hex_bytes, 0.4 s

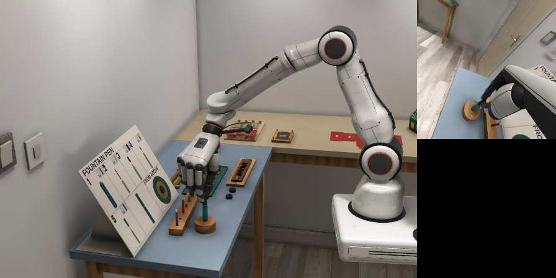R -35 743 1504, -2 100 -6, -57 -6 -82, 0, tips 19 51 177, 25 78 179, 9 63 98, -14 59 88, -31 58 80. Base. Camera 863, -1 35 94, 100 3 0

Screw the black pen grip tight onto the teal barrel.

800800800800800800F767DB72C8337DE8C7832800800800800800800800800800800800800
